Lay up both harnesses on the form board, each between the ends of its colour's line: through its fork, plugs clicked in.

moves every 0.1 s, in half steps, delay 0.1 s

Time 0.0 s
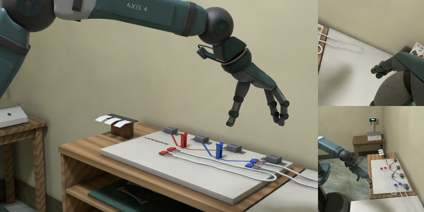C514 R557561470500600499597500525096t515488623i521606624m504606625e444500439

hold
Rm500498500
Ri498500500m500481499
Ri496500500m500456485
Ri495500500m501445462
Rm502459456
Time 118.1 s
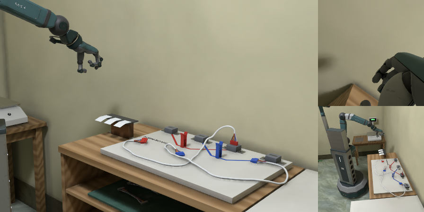C514 R434565659512599510574484565024t517520607i516574608m506544574e346491576

B511500502
B511500502
B510500502
B509500502
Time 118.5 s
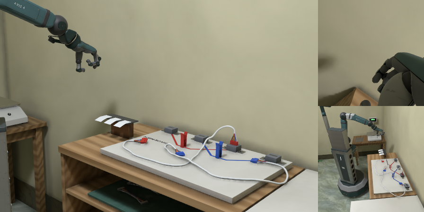C514 R432565664512599510574484566024t517520607i516574608m506544574e344491580

B509500502
B508500501
B507500501
B507500501
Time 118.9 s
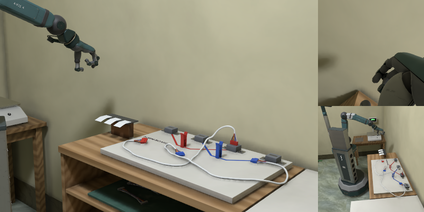C514 R430565668512599510573484566024t517520607i516574608m506544574e343491584

B506500501
B505500501
B505500501
hold
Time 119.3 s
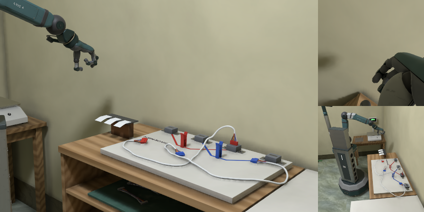C514 R428565670512599510573484566024t517520607i516574608m506544574e341491586

B503500500
hold
hold
hold
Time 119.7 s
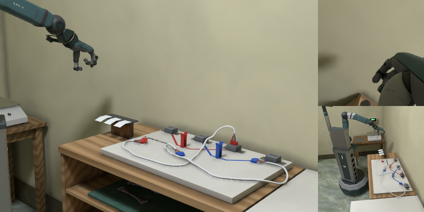C514 R428565671512599511573484566024t517520607i516574608m506544574e341491587

hold
hold
hold
hold
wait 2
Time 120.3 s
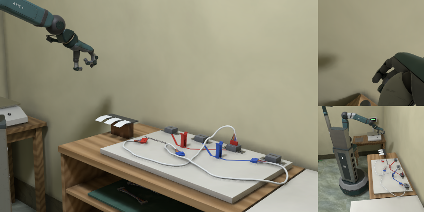C514 R428565671512599511573484566024t517520607i516574608m506544574e341491587

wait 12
B500500502
B500500507
B500500509
B500500507
hold
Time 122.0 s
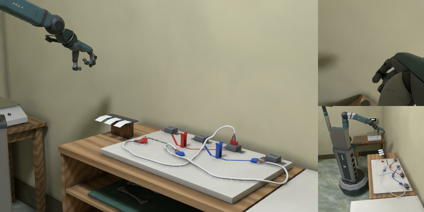C514 R426565673511599511572484567024t517520607i516574608m506544574e341491587

hold
hold
hold
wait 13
R498500499498500504500
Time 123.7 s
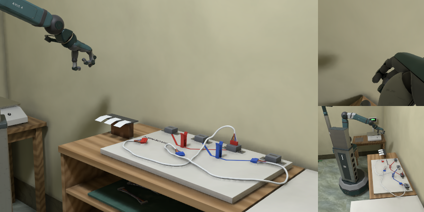C514 R426565673511599511572484568024t517520607i516574608m506544574e341491587

R494498495489506519500
R489498490478512536500
R488498488472516544500
R486498487472518544500
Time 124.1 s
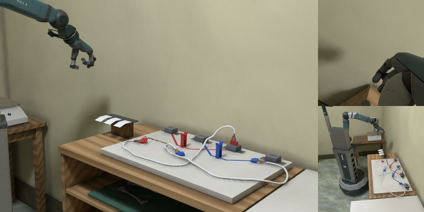C514 R424565672498600503576500565024t517520607i516574608m506544574e343491590

R485498484470518543500
R485500484468518542500
R485502486467518542500
R485502486465520541500
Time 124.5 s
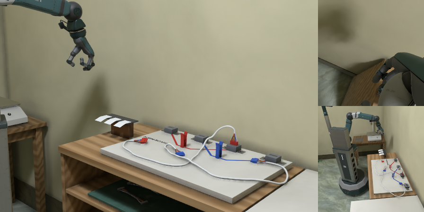C514 R419564667462590482577542548024t517520607i516574608m506544574e353494599

R485502486463520540500
R486502487465518536500
R491502491478510523500
hold
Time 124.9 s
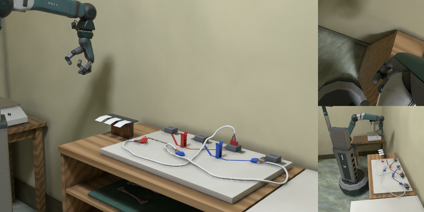C514 R415564664436570469566571524024t517520607i516574608m506544574e364500609

hold
hold
B499500501
B491500506
